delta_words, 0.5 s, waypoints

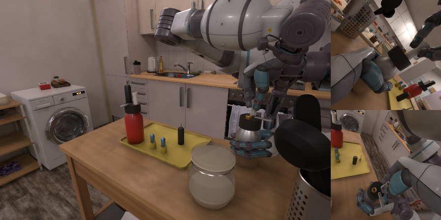R 281 189 558, 0 100 0, -12 0 99, 8, tips 21 42 153, 30 69 155, 6 72 155. L 237 327 557, -93 8 36, 36 -1 93, 44, tips 22 -21 152, 30 -89 154, 6 -82 153. Base. Camera 409, -1 34 94, 100 3 0

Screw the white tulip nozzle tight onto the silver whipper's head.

R down 1 close 8t501511497i499494497m500493499 L down 3 near 1 tipaway 0 close 16t498486499i499510498m500500500 B500500500
